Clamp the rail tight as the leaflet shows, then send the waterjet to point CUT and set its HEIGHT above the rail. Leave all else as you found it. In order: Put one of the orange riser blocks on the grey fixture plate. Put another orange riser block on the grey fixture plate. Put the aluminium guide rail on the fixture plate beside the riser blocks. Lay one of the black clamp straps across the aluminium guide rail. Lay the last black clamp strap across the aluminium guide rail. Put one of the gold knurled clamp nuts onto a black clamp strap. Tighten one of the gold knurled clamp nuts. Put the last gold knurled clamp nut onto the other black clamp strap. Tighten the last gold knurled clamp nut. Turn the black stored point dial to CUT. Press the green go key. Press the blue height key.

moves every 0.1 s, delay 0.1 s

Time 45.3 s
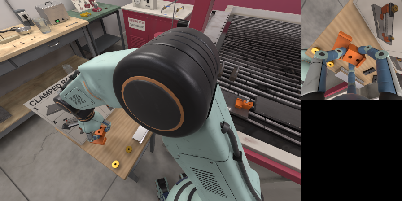C552 R440635309500600500516500599036t500477646i523513646m476513646e506525276 E488552

R546489525500490500500
R548495526500490499500
R548498526501490499500
R548499526501489499500
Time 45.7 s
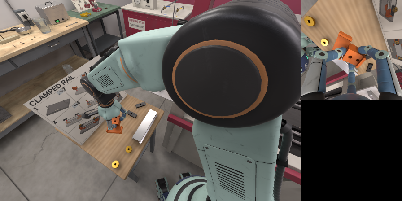C552 R459629320499600500502500600036t500477646i523513646m476513646e519519276 E488552

R548500526500489499500
R548500526500490499500
R548500527500490499500
R547500526500490499500
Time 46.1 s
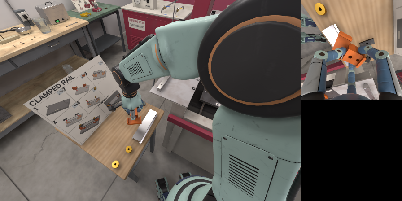C552 R480628331499600500485500599036t500477646i523513646m476513646e528516277 E488552

R548500526501490499500
R549500526501490499500
R548500525500490499500
R548500526500490499500
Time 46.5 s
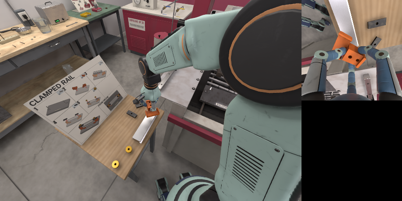C552 R499628341499600500472500596036t500477646i523513646m476513646e535515279 E488552

R548501526501490499500
R549501526501490499500
R549500525501490499500
R548500525500490499500
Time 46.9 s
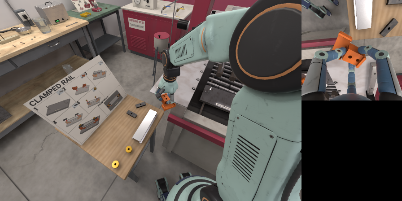C552 R523628353499600500456500590036t500477646i523513646m476513646e540517283 E488552

R549500525500490499500
R549500526501490499500
R549500526501490499500
R549500525500490499500
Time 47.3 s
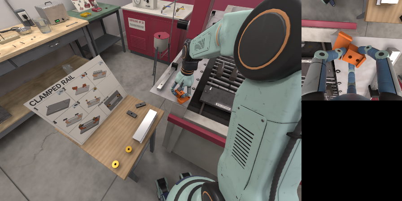C552 R544628364499600500443500582036t500477646i523513646m476513646e546520289 E488552

R549500524500490499500
R549501524501490499500
R548500524501490499500
R548500524500490499500
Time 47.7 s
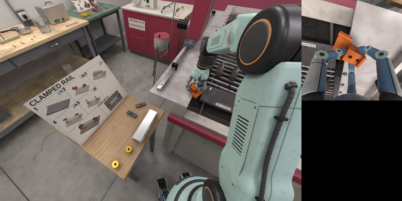C552 R566628374499600500431500572036t500477646i523513646m476513646e554525298 E488552

R549500524500490500500
R549501524501490500500t500505498
R547503523501490499500
R542509521501491499500
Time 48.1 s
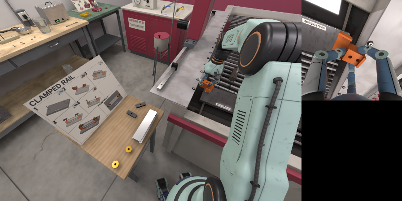C552 R587628385499600500421499561036t500476646i523512646m476513646e563534307 E488552

R535515518501492499500
R521519511500494499500
R507518504
R500511500
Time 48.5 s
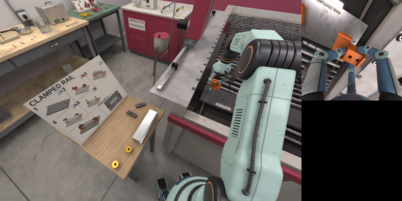C552 R602634392499600499414500551036t500476646i523512646m476513646e571546315 E488552

R499504499501500500500
hold
hold
hold
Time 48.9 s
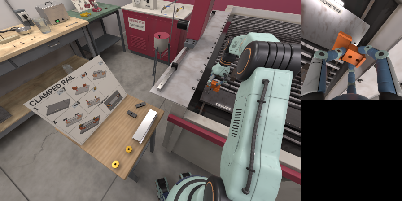C552 R602637392500600500413500550036t500476646i523512646m476513646e572546315 E488552

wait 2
R500502500
R500505500500499499500
R500506500m510494495
R500505500
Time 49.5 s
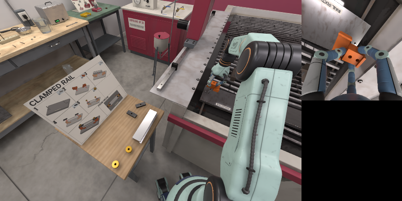C552 R602638392500600500413500550036t500476646i523512646m476513646e572547316 E488552

R500503499
hold
hold
hold
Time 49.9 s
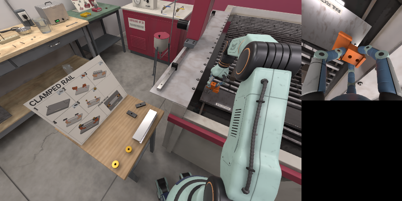C552 R602640392500600500413500549036t500476646i523512646m476512645e572547316 E488552

hold
R500505500499501500500
R501510500
R501516501
R500520501
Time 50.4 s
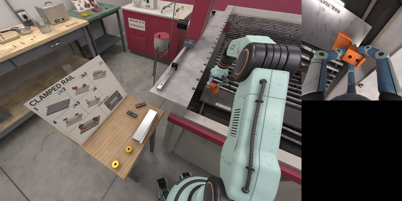C552 R602642392500600499413501550036t500476646i523512646m476512645e572548317 E488552

R500520500
R500517500
R500513500
R500511500
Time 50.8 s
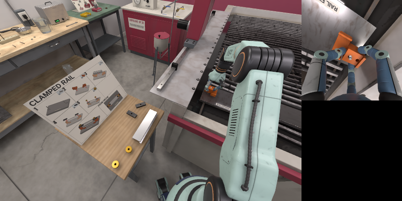C552 R602650392500600499413501550036t500476646i523512646m476512645e573552319 E488552

R500509500t500506498i490495496m510496496
R500509500
R500505500
hold
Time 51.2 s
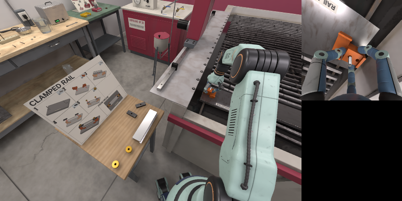C552 R602655392500600499413501550036t500476646i524512646m476513645e573554320 E488552

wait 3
R500501500t500503499i495498498m505497498
Rt500499500i499500500m501500500
Rt500498500i502501500m498501500
Rt500496500i503502500m497502500
Rt500491500i506504500m494504500
